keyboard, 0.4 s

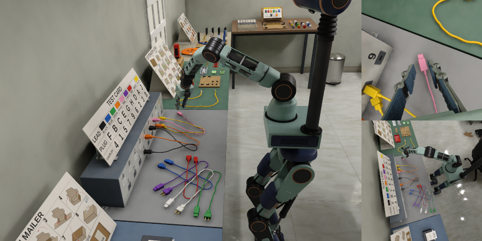R -59 893 1806, -21 90 37, 87 0 49, 33. Base. Camera 968, -3 48 87, 100 7 0

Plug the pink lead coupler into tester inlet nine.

> a4 f45 w7 q1 x4
